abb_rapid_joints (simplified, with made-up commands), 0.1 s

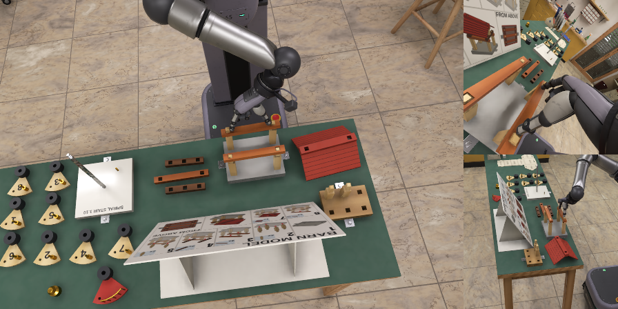R joints 125 4 58 89 107 97 -18, 484 -5 131, 18 2 -98, 1 -100 -1, 58, tips 13 -10 103, 13 86 105, 5 37 62, -8 34 55. Torso joints 678. Base. Camera 966 -33 958, -44 -3 -90, 11 99 -9
MoveAbsJ [125.4,4.0,57.6,89.2,107.2,97.3,-17.7], v10, fine, tool0;
g_MoveTo 58.4;
Set_thumb [13.0,-9.8,103.4];
Set_index [12.8,85.5,104.7];
Set_middle [5.5,36.8,62.4];
Set_ring [-8.3,33.9,55.4];
Set_torso [678.4];
Set_base [0.0,0.0,0.0];

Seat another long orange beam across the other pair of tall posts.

MoveAbsJ [124.2,3.0,56.7,88.7,106.7,96.9,-17.1], v50, fine, tool0;
g_MoveTo 43.4;
Set_thumb [12.1,-6.0,104.3];
Set_index [12.8,85.4,104.6];
Set_middle [4.7,36.7,62.1];
Set_ring [-8.3,33.9,55.6];
Set_base [0.0,0.1,0.0];
